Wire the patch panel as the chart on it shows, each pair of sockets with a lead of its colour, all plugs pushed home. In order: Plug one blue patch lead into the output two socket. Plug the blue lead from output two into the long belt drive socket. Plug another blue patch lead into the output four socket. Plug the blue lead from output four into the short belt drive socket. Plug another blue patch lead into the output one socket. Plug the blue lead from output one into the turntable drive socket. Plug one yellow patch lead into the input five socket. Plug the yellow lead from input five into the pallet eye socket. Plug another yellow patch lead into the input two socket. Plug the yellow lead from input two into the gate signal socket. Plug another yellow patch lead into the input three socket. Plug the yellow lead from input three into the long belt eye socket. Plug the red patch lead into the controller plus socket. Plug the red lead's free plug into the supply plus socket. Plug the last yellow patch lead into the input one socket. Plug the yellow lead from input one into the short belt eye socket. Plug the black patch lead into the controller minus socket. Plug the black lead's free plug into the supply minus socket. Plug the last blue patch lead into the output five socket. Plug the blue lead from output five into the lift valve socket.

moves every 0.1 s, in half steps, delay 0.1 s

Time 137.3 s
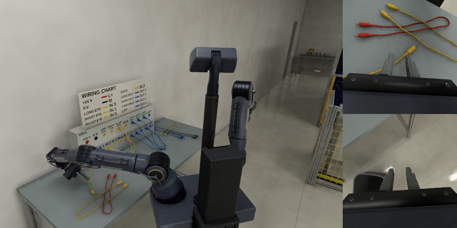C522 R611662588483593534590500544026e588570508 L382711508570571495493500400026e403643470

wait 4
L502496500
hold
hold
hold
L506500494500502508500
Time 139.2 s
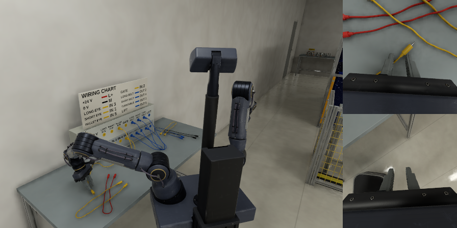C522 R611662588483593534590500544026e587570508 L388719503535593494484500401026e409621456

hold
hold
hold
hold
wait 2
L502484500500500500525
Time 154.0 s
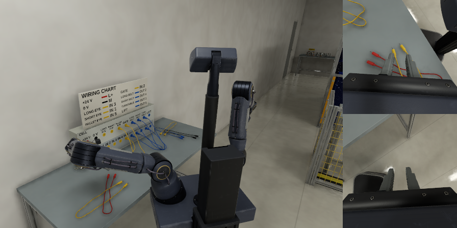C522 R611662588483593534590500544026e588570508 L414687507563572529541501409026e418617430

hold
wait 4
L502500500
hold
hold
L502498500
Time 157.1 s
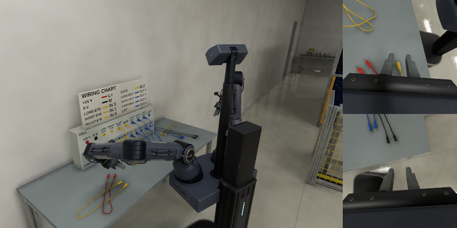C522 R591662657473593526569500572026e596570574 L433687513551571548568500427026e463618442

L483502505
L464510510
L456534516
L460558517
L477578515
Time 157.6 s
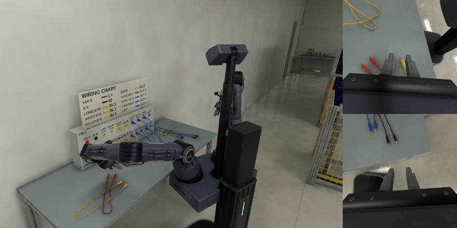C522 R591662657473593526569500572026e596570574 L426692515551571548568500427026e456625446

L495584513
L505572508
L507548505
L506528502
L504514501
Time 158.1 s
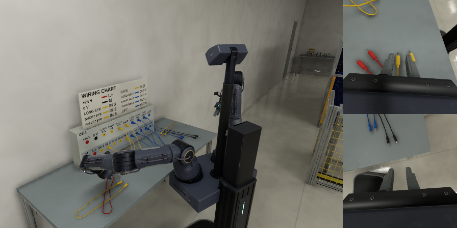C522 R591662657473593526569500572026e596570574 L425709518551571549568500427026e451635447

L502506501
hold
L503498499
hold
L503500499
L503510503500496500500
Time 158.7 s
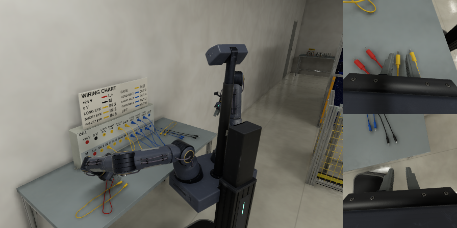C522 R591662657473593526569500572026e596570574 L425711518551571548568500427026e451636447

L506522506500494500500
L508536507500492500500
L507542505500492500500e498532493
L504536501
L502524501500498500500
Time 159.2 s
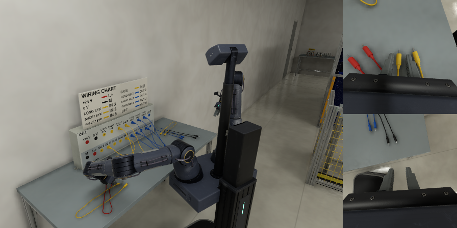C522 R591662657473593526569500572026e596570574 L426719520549571551572500431026e451641446

L502512501
hold
hold
L503498499500500500474
hold
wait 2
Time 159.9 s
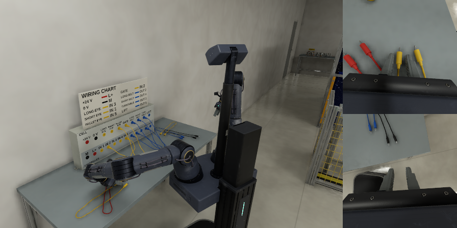C522 R591662657473593526569500572026e596570574 L426721520549571551573500431023e450642446

hold
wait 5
L503496499
hold
hold
hold
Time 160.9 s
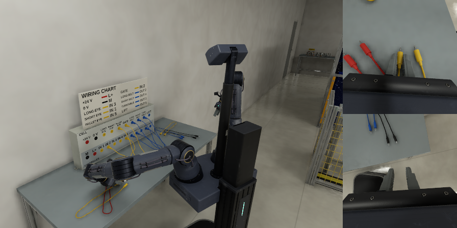C522 R591662657473593526569500572026e596570574 L426721520549571551573500431012e451642446

L503480499
L503460499499498502500
L503448499496490505500
L505448498491480507500
L509454499486468510500
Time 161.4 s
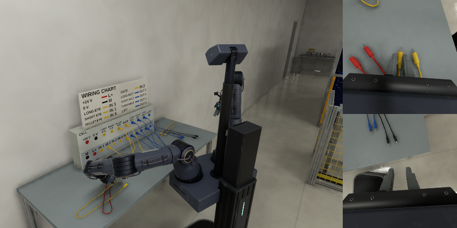C522 R591662657473593526569500572026e596570574 L426714519545573552576500435012e454633444

L511460498483460511500
L513462494479452511500
L513460492474448512500
L515458493471444511500
L516458491472444507500
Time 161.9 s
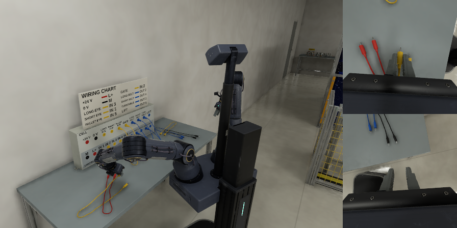C522 R591662657473593526569500572026e596570574 L428703518516586549595499470012e468605448

L515456488475444504500
L511450487478442501500
L505438485484440498500
L502430484492438499500e585406624
L497432486502446501500
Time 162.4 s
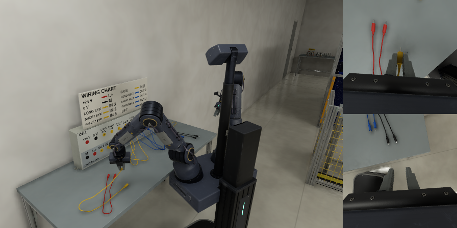C522 R591662657473593526569500572026e596570574 L431690515493594533597500522012e487578471

L488436487508454503500e570444649
L481436487511458504500e559470613
L471418485519452513500e568480578
L466406481525448520500e571486562
L463398478527448525500
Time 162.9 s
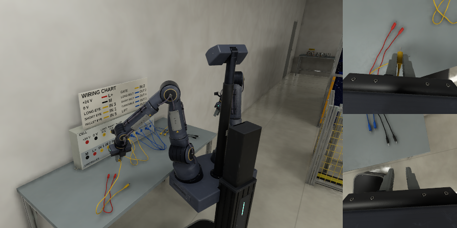C522 R591662657473593526569500572026e596570574 L426671512472590534578501562012e505569500

L460394475527448527500
L460384475522450527500e567502562
L461370473520452528500e566510571
L465360473515456529500e559514572
L472358473512462526500e548518566
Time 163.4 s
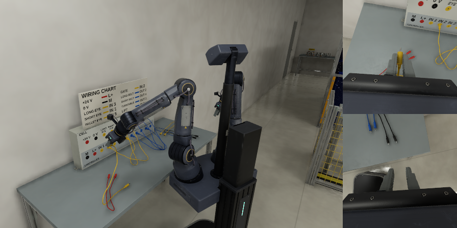C522 R591662657473593526569500572026e596570574 L416642506438572530544500590012e521571517

L475360474509466522500e535518562
L479364475506470519500e521520554
L482360479504474518500e508518550
L484360479503478516500e506510525
L486362480503480516500e499502508
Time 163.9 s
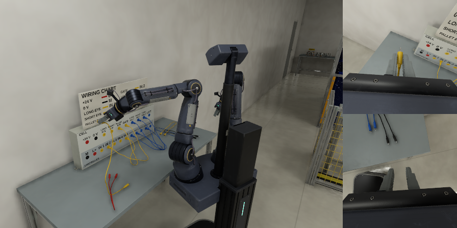C522 R591662657473593526569500572026e596570574 L411605500419557514517500598012e526575530

L489360479502482513500e496496492
L490360480502482513500e487494489
L492360480500484511500e483490477
L493362483500486511500e473488473
L493368485500490511500e469486463
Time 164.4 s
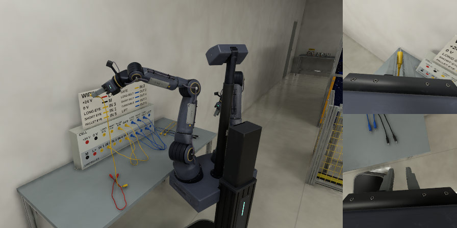C522 R591662657473593526569500572026e596570574 L408570496412548502502500600012e522573525

L495384485501490509500e466486458
L496406488500492506500e471488457
L497432490e478490462
L498456493499498504500e485494476
L499478496e493498489
